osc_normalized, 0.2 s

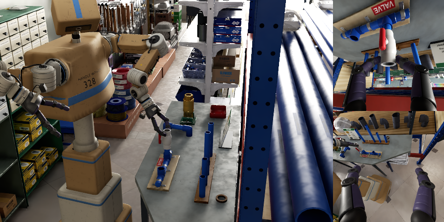R 193 -437 1297, 64 39 -67, 32 -92 -23, 126, tips 0 -74 146, 0 74 147. L 409 66 1041, 60 -9 -79, 15 99 0, 28, tips 0 22 145, 0 -22 146. Base. Camera 971 -1504 1899, -31 86 -41, 94 33 -1

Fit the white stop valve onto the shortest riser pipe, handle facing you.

[0.000, 0.000, 0.000, 0.000, 0.000, 0.000, -1.00, 0.000, 0.000, 0.000, 0.000, 0.000, 0.000, -0.001, -0.003, -0.025, 0.000, 0.000, 0.000, 0.78, 0.000, 0.000, 0.000, 0.000, 0.000, 0.000, 0.000, 0.000, 0.000]
